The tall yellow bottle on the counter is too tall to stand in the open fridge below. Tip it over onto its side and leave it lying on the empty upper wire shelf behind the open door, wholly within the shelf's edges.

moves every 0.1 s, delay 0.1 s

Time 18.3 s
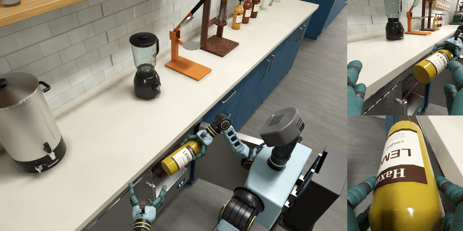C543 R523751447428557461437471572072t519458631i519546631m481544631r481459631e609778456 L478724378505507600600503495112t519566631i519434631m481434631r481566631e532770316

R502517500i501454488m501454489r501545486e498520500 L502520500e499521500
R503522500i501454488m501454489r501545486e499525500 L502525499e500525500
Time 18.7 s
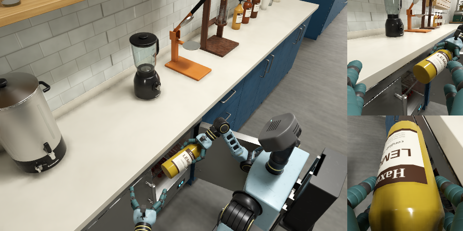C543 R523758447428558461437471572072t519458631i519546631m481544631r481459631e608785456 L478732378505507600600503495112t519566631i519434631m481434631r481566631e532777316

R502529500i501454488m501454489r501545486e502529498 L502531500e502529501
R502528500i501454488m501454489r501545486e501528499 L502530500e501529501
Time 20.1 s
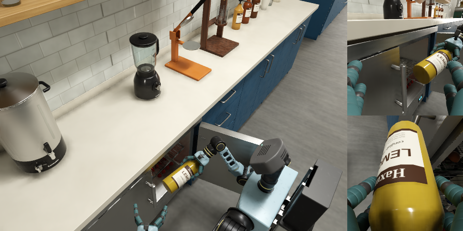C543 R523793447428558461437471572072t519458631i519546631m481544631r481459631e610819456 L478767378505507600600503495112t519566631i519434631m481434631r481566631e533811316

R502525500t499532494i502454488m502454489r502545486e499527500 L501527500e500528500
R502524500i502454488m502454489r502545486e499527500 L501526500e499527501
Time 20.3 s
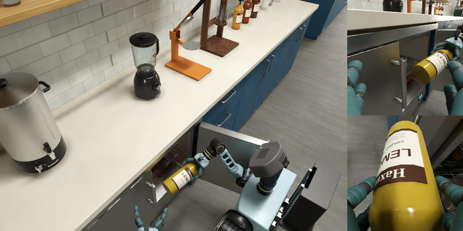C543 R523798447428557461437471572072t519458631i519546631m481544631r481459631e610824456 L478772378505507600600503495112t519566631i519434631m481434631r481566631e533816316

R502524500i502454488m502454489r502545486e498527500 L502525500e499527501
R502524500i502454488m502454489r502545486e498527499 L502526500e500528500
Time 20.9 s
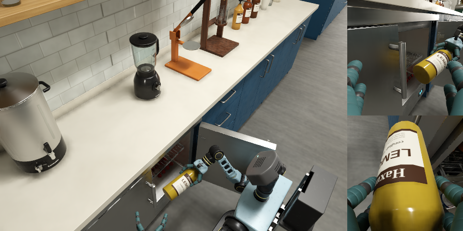C543 R523811447428558461437471572072t518457631i519546631m481544631r481459631e609838456 L478784378505507600600503495112t519566631i519434631m481434631r481566631e533830316

R502523501i502454488m502454489r501545486e498526499 L502526500e500527500
R502520500i502454488m502454489r501545486e496525500 L502523500e498526500
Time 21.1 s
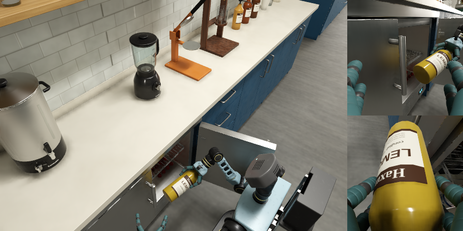C543 R523817447428558461437471572072t518457631i519546631m481544631r481459631e609843456 L478790378505507600600503495112t519566631i519434631m481434631r481566631e533835316

R502516500i502454488m502454489r501545486e494523501 L502519499e497523499
R502511500i502454488m502454489r501545486e497518500 L501513499e497517499
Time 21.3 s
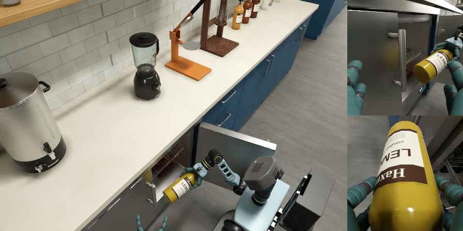C543 R523821447428558461437471572072t518457631i519546631m481544631r481459631e609848456 L478794378505507600600503495112t519566631i519434631m481434631r481566631e533839316

R502506500i502454488m502454489r501545486e499511499 L501508500e498510500
Ri502454488m501454489r501545486e500504498 L501503500
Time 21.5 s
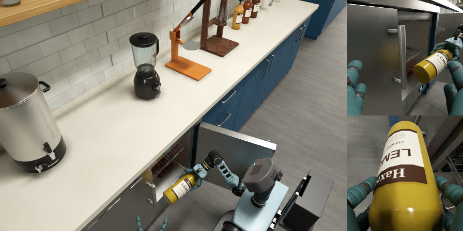C543 R523823447428558461437471572072t518457631i519546631m481544631r481459631e608851456 L478796378505507600600503495112t519566631i519434631m481434631r481566631e532843316

Ri501454488m501454489r501545486
Ri501454488m501454489r501545486
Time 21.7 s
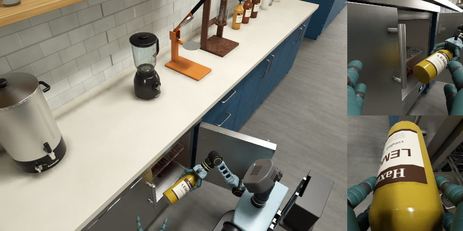C543 R523824447428557461437471572072t518457631i519546631m481544631r481459631e608852456 L478797378505507600600504495112t519566631i519434631m481434631r481566631e532844316

Ri501454488m501454489r501545486
Ri501454488m501454489r501545486
Ri501454488m501454489r501545486
Ri501454488m501454489r501545486
R502495502497502502500i501454488m501454489r501545486
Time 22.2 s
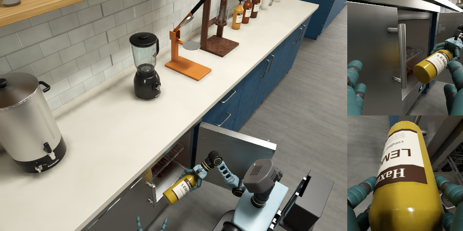C543 R523824447428557461437471572072t518457631i519546631m481544631r481459631e608852456 L478797378505507600600503495112t519566631i519434631m481434631r481566631e532844316

R502494504495505502500i501454488m501454489r501545486
R501491508491510502500i501454488m501454489r501545486
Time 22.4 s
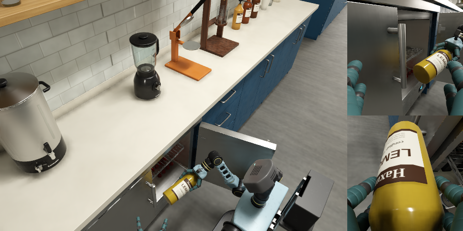C543 R523824447428557461438471573072t518457631i519546631m481544631r481459631e608852456 L478797378505507600600503495112t519566631i519434631m481434631r481566631e532844316

R500489512488514501500i501454488m501454489r501545486
R498487518486518501500i501454488m501454489r501545486
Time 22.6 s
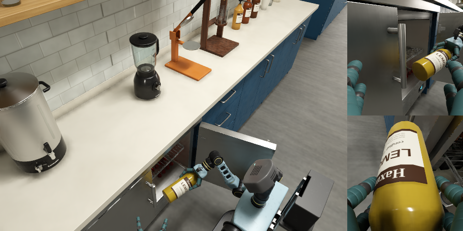C543 R523822448425555463443475578072t518457631i519546631m481544631r481459631e608853455 L478797378505507600600503495112t519566631i519434631m481434631r481566631e532844316

R495486524487520500500i501454488m501454489r501545486
R491486529489522500500i501454488m501454489r501545486
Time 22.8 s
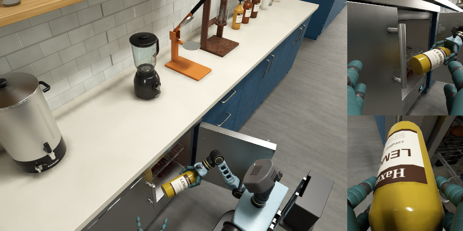C543 R522821452422553467451481585072t518457631i519546631m481544631r481459631e608853453 L478797378505507600600503495112t519566631i519434631m481434631r481566631e532844316

R486486534491523500500i501454488m501454489r501545486
R482487538494523500500i501454488m501454489r501545486
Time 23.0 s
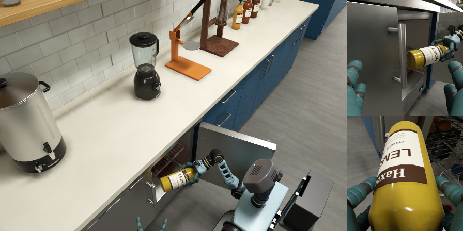C543 R520819457419552474463487592072t518458631i519546631m481544631r481459631e606852453 L478797378505507600600503495112t519566631i519434631m481434631r481566631e532844316

R478487541497523501500i501454488m501454489r501545486
R475489543499523502500i501454488m501454489r501545486
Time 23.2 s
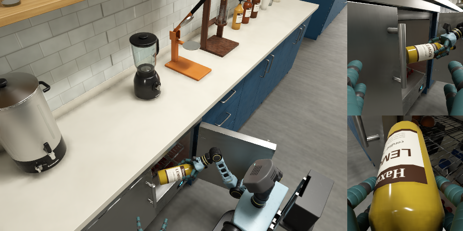C543 R517817463417553483475491596072t518458631i519546631m481544631r481459631e604851453 L478797378505507600600503495112t519566631i519434631m481434631r481566631e532844316

R472491544501523503500i501454488m501454489r501545486
R470494546502522504500i501454488m501454489r501545486
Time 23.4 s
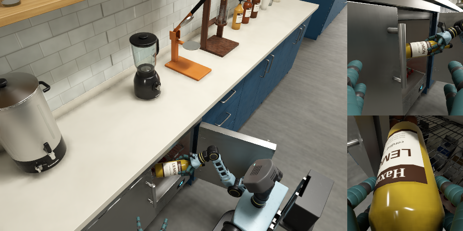C543 R512816471415553494488492599072t518458631i519546631m481544631r481459631e601849455 L478797378505507600600503495112t519566631i519434631m481434631r481566631e532844316

R468496547503521505500i501454488m501454489r501545486
R467498548503520506500i501454488m501454489r501545486
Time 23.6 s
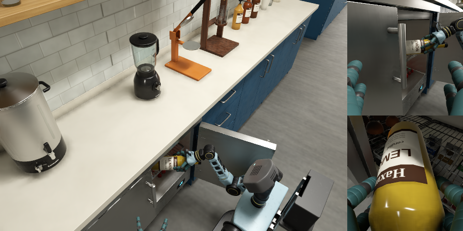C543 R506816479415552506501491600072t518458631i519546631m481544631r481459631e598847456 L478797378505507600600503495112t519566631i519434631m481434631r481566631e532844316

R466499548503519508500i501454488m501454489r501545486
R465501548502518508500i501454488m501454489r501545486
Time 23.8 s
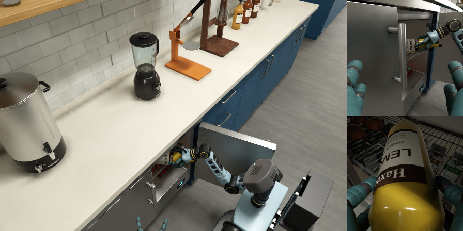C543 R500817488415550516512490599072t518458631i519546631m481544631r481459631e596845457 L478797378505507600600503495112t519566631i519434631m481434631r481566631e532844316

R464503548501517509500i501454488m501454489r501545486
R462505547500515508500i501454488m501454489r501545486e486482514
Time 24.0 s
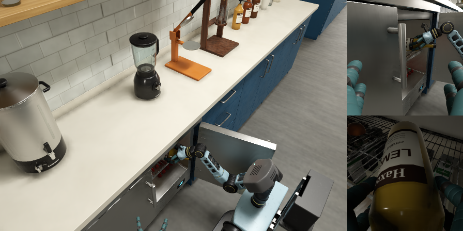C543 R494817496416547525523490597072t518458631i519546631m481544631r481459631e593842458 L478797378505507600600503495112t519566631i519434631m481434631r481566631e532844316

R461506546499514508500i501454488m501454489r501545486e486477521
R459505545498514507500i501454488m501454489r501545486e481470521
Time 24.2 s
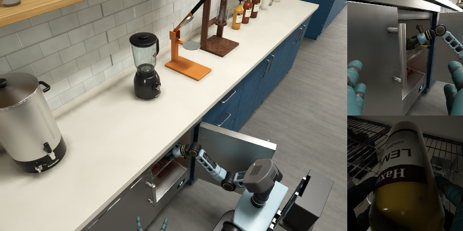C543 R489819502416545530530491595072t518458631i519546631m481544631r481459631e590839459 L478797378505507600600503495112t519566631i519434631m481434631r481566631e532844316

R459504545498515506500i501454488m501454489r501545486
R462502541497514504500
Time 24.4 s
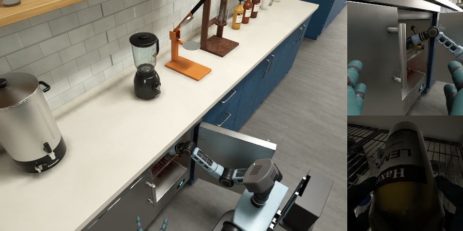C543 R479821512418543538539495592072t518458631i519546631m481544631r481459631e587834463 L478797378505507600600503495112t519566631i519434631m481434631r481566631e532844316

R466500535497512502500
R473498529497510501500
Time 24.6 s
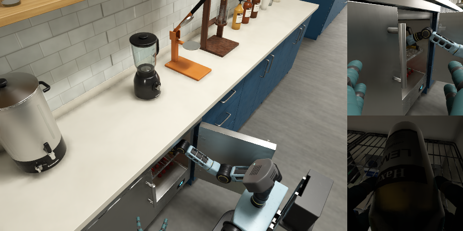C543 R474822518420543542545496589072t518458631i519546631m481544631r481459631e583827466 L478797378505507600600503495112t519566631i519434631m481434631r481566631e532844316

R480497525498508501500
R487495519499506501500
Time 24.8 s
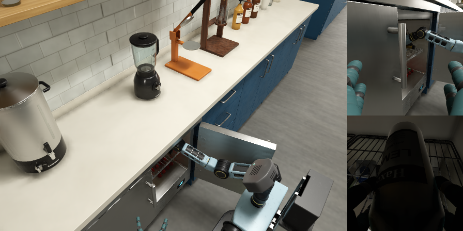C543 R468823523423545546551499586072t518458631i519546631m481544631r481459631e578818467 L478797378505507600600503495112t519566631i519434631m481434631r481566631e532844316

R492494514500504502500
hold
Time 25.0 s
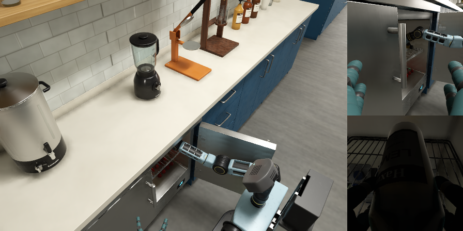C543 R465824528426547548555500584072t518458631i519546631m481544631r481459631e575809469 L478797378505507600600503495112t519566631i519434631m481434631r481566631e532844316

R500494504501501502500
hold
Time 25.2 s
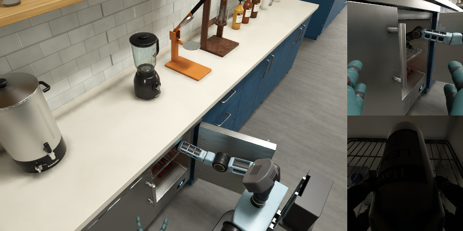C543 R464824529426547549556501583072t518458631i519546631m481544631r481459631e574803470 L478797378505507600600503495112t519566631i519434631m481434631r481566631e532844316

hold
hold
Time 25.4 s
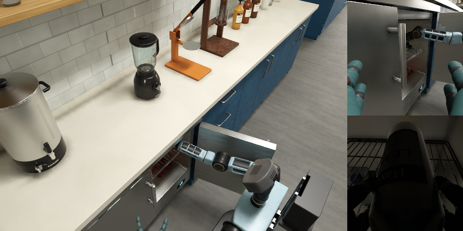C543 R464824529426547549556501583072t518458631i519546631m481544631r481459631e574802470 L478797378505507600600503495112t519566631i519434631m481434631r481566631e532844316

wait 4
R502496499501500501500
R502498499
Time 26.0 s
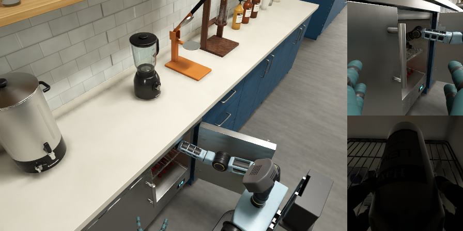C543 R464824529427547549556501583072t518458631i519546631m481544631r481459631e574802470 L478797378505507600600503495112t519566631i519434631m481434631r481566631e532844316

R502500499500500500500
R502501499500500499500
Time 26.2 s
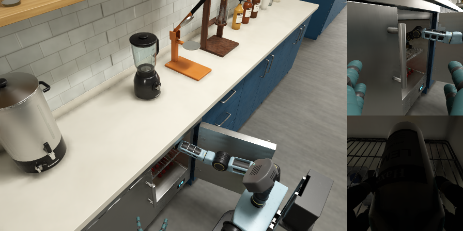C543 R464824529427547549556501583072t518458631i519546631m481544631r481459631e574802470 L478797378505507600600503495112t519566631i519434631m481434631r481566631e532844316

R503501499499500499500e497476500 Le499500499
R503501499e498480500 Le499500499
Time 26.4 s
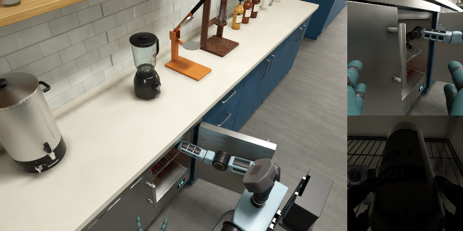C543 R464825529427548549556500583072t518458631i519546631m481544631r481459631e574800470 L478797378505507600600503495112t519566631i519434631m481434631r481566631e532844316

R503499499e499492501 Le499500499
R503499499e504516502
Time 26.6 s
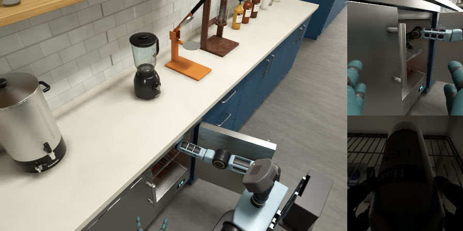C543 R464826529428550548556501583072t518458631i519546631m481544631r481459631e573795470 L478797378505507600600503495112t519566631i519434631m481434631r481566631e532844316

R503499499e503519503
R502501498e499498499 Le500500500
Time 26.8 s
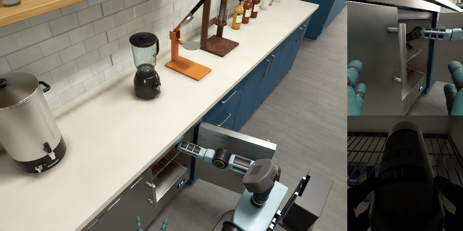C543 R464826530428550548556501583072t518458631i519546631m481544631r481459631e574796470 L478797378505507600600503495112t519566631i519434631m481434631r481566631e532844316

R502501497e497485496 Le500499500
R502503498e498491497 Le500500500
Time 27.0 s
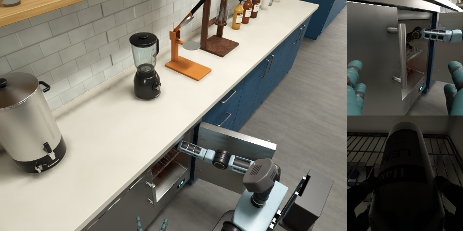C543 R464827530428550548556501583072t518458631i519546631m481544631r481459631e574798471 L478797378505507600600503495112t519566631i519434631m481434631r481566631e532844316

R502504498e500502499 Le500500500
R503497499499500502500
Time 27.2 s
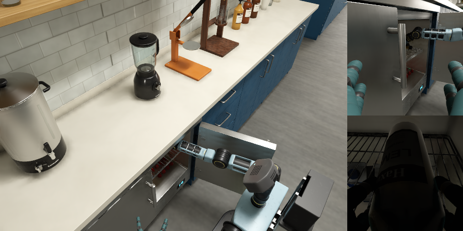C543 R464827529428550548556501583072t519458631i519546631m481544631r481459631e573795470 L478797378505507600600503495112t519566631i519434631m481434631r481566631e532843316

hold
hold
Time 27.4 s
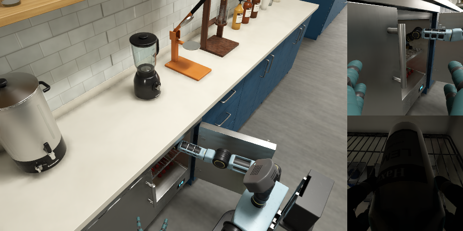C543 R464827529428550548556501583072t519458631i519546631m481544631r481459631e574796470 L478797378505507600600504495112t519566631i519434631m481434631r481566631e532843316

hold
hold
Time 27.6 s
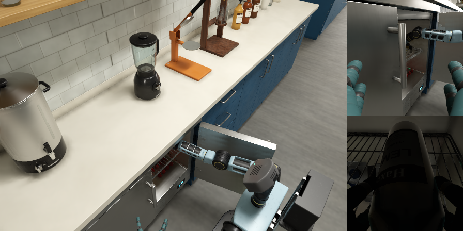C543 R465827529428550547556502583072t519458631i519546631m481544631r481459631e574799470 L478798378505507600600503495112t519566631i519434631m481434631r481566631e532843316

hold
R503496499499500502500
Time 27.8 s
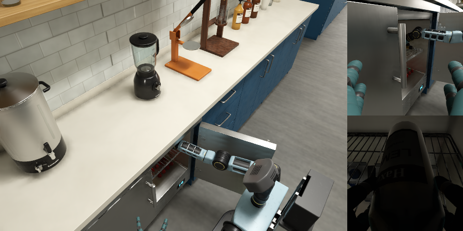C543 R465827529428550547556502583072t519458631i519546631m481544631r481459631e574800470 L478797378505507600600503495112t519566631i519434631m481434631r481566631e532843316

hold
hold
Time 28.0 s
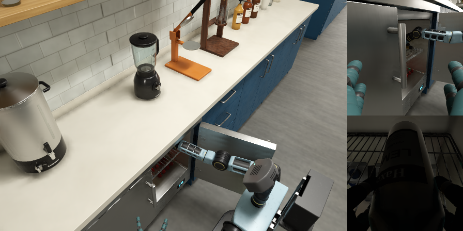C543 R465827529428551547556503583072t519458631i519546631m481544631r481459631e574800470 L478797378505507600600503495112t519566631i519434631m481434631r481566631e532843316

hold
hold
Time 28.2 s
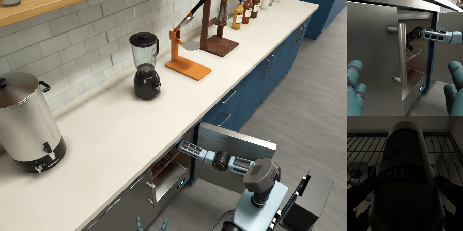C543 R465827529428551547556504583072t519458631i519546631m481544631r481459631e574802470 L478797378505507600600503495112t519566631i519434631m481434631r481566631e532843316

R503496499499500502500
hold
hold
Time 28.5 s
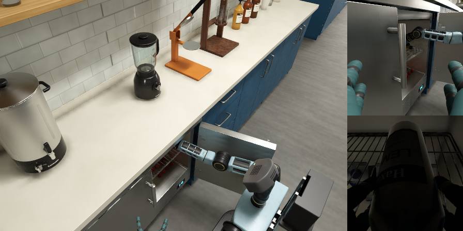C543 R465827529427551546556504583072t519458631i519546631m481544631r481459631e574802470 L478797378505507600600503495112t519566631i519434631m481434631r481566631e532843316

hold
hold
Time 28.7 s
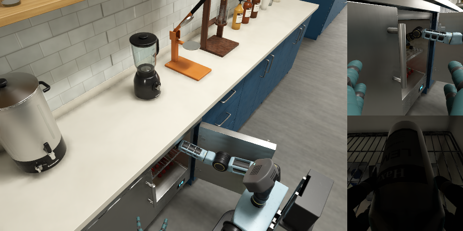C543 R465827529427551546556505583072t519458631i519546631m481544631r481459631e575803470 L478797378505507600600503495112t519566631i519434631m481434631r481566631e532843316

R501498500502500499500t500518498i500472497m500473497r500527496
Rt500502500i500497500m500497500r500503500
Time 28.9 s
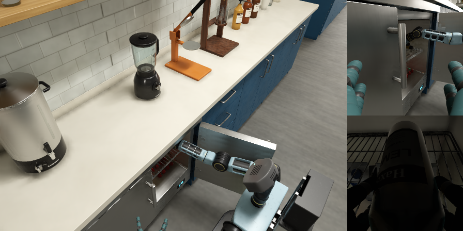C543 R465827529427551546556505583072t519458631i519546631m481544631r481459631e575803470 L478797378505507600600503495112t519566631i519434631m481434631r481566631e532843316

Rt500498500i500502500m500502500r500498500
Rt500496500i500504500m500504500r500496500
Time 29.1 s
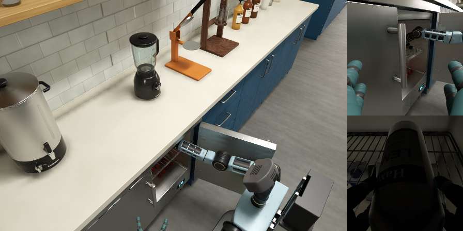C543 R465827529428551547556504583075t519456631i519547631m481546631r481458631e574801470 L478797378505507600600503495112t519566631i519434631m481434631r481566631e532843316

R502499499500500501500t500491500i500508500m500508500r500489500
Rt500478500i500518500m500521500r500476499
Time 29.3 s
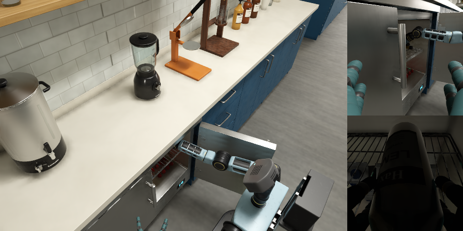C543 R465826529428551547556503583079t519454631i519549631m481548631r481455631e574801470 L478797378505507600600504495112t519566631i519434631m481434631r481566631e532843316

Rt500481500r500478499
Rm500511500r500487500
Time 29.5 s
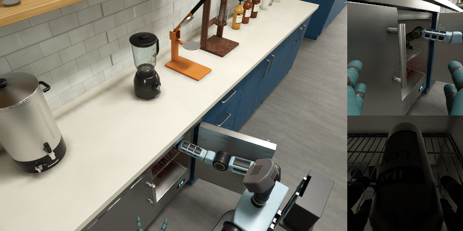C543 R465826529427550547556504583104t519439632i519560632m481560632r481441631e574801470 L478797378505507600600503495112t519566631i519434631m481434631r481566631e532843316

Rt500498500r500497500
Rm500499500
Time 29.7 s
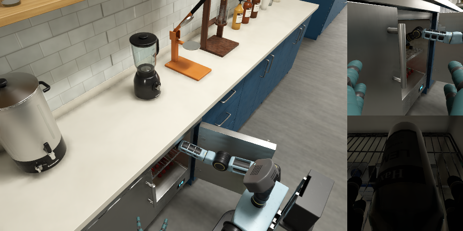C543 R465826529427550547556504583112t519434631i519565631m481567631r481433631e574802470 L478797378505507600600503495112t519566631i519434631m481434631r481566631e532843316

R502498500501500500500
R504496498503500500500
R509493495505501501500
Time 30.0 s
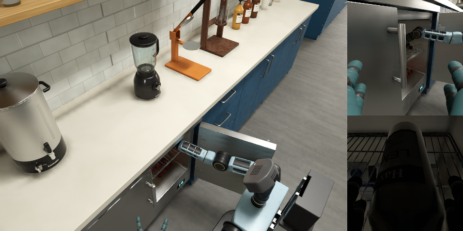C543 R465826529427550547556504583112t519434631i519566631m481566631r481434631e574802470 L478797378505507600600503495112t519566631i519434631m481434631r481566631e532843316

R516490490505501503500
R525488484504501504500
